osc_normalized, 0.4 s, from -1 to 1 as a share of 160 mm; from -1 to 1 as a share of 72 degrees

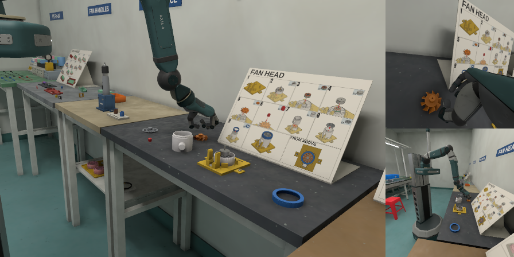R 629 116 46, 10 33 -94, 96 -28 0, 12, tips 18 28 106, 18 66 108, 6 44 74. Base. Camera 321 -860 343, 26 93 -27, 97 -26 4

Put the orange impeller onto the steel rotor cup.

[-0.005, 0.045, -0.003, -0.007, 0.003, 0.016, 0.76, 0.000, 0.000, 0.000, 0.000, 0.000, 0.000, 0.000, 0.000, 0.000, 0.000, 0.000, 0.000]
